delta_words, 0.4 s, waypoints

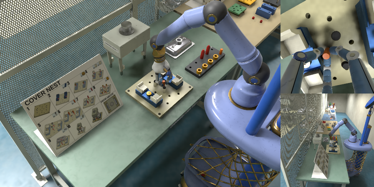R 126 1103 1016, 17 98 -14, -98 18 9, 13, tips 0 -18 148, 16 5 147, -9 5 145. Base. Camera 1146, 0 76 65, 100 0 0

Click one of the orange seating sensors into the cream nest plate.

R up 1 open 8t500497498i502503500m494503501 B500500500
